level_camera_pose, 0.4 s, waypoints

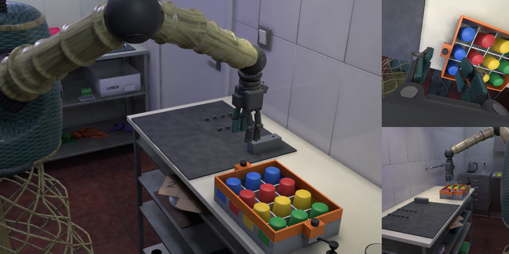R 178 633 1278, 0 100 0, 46 0 -89, 60. Base. Camera 841, 0 44 90, 100 -1 0
R544658569500600500546500411060 B500500500

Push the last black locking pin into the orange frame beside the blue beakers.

done
